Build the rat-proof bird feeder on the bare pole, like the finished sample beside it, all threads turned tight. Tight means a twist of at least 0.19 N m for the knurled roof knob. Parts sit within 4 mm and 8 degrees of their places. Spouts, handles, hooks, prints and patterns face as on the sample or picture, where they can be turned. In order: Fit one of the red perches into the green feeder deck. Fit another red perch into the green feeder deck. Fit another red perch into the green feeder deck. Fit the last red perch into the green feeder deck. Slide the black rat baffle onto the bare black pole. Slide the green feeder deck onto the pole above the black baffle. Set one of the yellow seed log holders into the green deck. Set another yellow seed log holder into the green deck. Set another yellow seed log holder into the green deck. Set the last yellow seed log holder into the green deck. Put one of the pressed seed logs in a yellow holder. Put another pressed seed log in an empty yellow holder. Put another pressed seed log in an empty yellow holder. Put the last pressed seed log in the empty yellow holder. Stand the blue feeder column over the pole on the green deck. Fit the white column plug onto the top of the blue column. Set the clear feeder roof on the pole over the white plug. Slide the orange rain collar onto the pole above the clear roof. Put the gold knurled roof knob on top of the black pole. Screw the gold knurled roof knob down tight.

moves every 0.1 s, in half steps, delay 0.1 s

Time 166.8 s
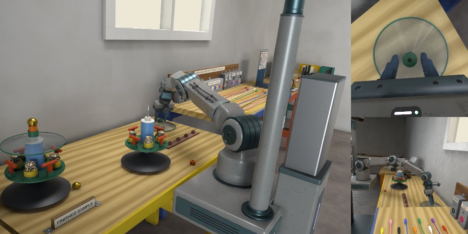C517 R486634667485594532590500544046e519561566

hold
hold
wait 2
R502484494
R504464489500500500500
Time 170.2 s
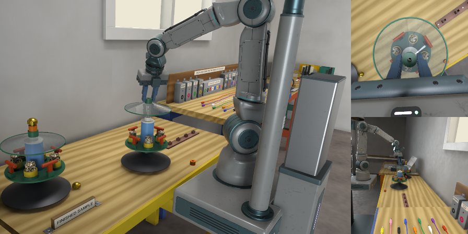C517 R477574542485594531590500544029e559486487

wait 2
R500500500
R502504501
R502508501498500499500
R502510501
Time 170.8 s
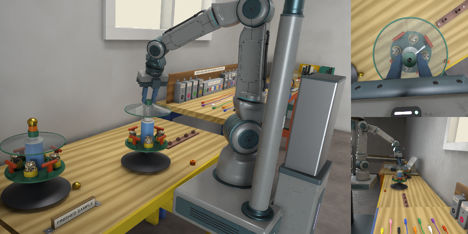C517 R477576542484594531590501544029e558486487

R500512500
R500512500
R500508500
hold
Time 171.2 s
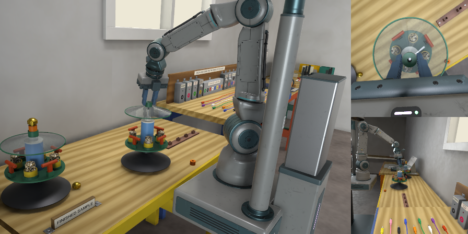C517 R477578542485594530590501544029e557486487

hold
R500508500
R500518500
R500534500
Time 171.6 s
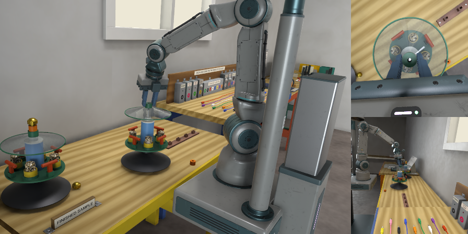C517 R477579542485594530590501544029e557486487

R500544500
R500542500
R500528500
R500516500
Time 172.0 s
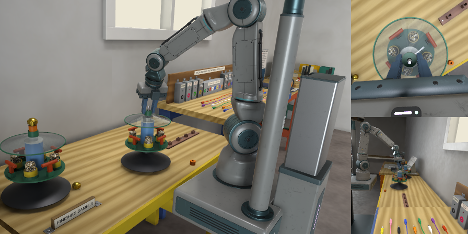C517 R477587542485594530590501544029e552487487

R500510500
R500504500
hold
hold
R500502500500500500510
